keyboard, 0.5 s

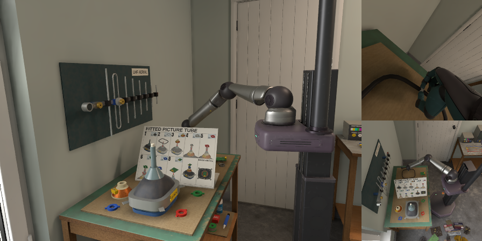R 50 521 1631, 0 100 1, 29 0 96, 0, tips 18 34 106, 20 54 108, 6 44 67, -10 40 60, -21 40 54. Base. Camera 552, -1 18 98, 100 3 0

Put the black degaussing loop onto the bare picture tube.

> a8 r54 s27 thumb 0 1 0 middle 0 1 -4 ring -1 2 -2 little 0 1 -2
